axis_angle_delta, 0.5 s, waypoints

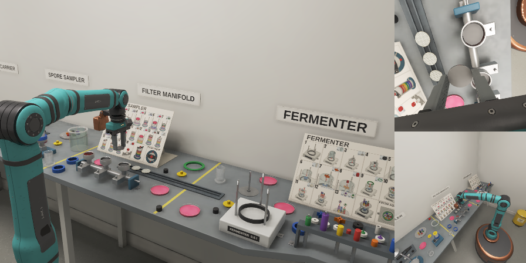R 510 281 160, 0 -1 -100, -94 -34 0, 42. Base. Camera -167 -1050 745, 62 72 -33, 76 -64 3

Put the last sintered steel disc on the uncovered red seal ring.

position: -8.7 13.1 -1.6; rotation: 0.83 0.56 0.03 0.6; gripper: 4.0
base: 0.0 0.0 0.0
